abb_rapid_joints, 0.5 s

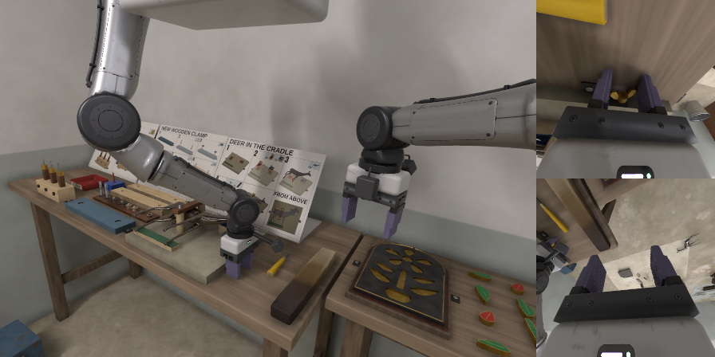R joints -34 52 -34 136 14 -78 68, 108 -264 240, 0 0 -100, -21 -98 0, 70. L joints -26 -4 -30 78 -19 -58 126, 107 29 14, 0 0 -100, -100 1 0, 40. Torso joints 651. Base. Camera -399 -341 467, 82 48 -31, 52 -85 6
T_ROB_R: MoveAbsJ [-33.6,51.9,-34.4,135.9,13.7,-77.9,67.5], vmax, fine, tool0;
T_ROB_R: g_MoveTo 70.0;
T_ROB_L: MoveAbsJ [-25.9,-4.0,-30.2,78.2,-18.8,-58.4,125.9], vmax, fine, tool0;
T_ROB_L: g_MoveTo 40.5;
Set_torso [650.5];
Set_base [0.0,0.0,0.0];

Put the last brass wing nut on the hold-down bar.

T_ROB_L: MoveAbsJ [-27.8,-4.1,-30.5,83.4,-19.3,-61.9,124.9], vmax, fine, tool0;
T_ROB_L: g_MoveTo 0.5;
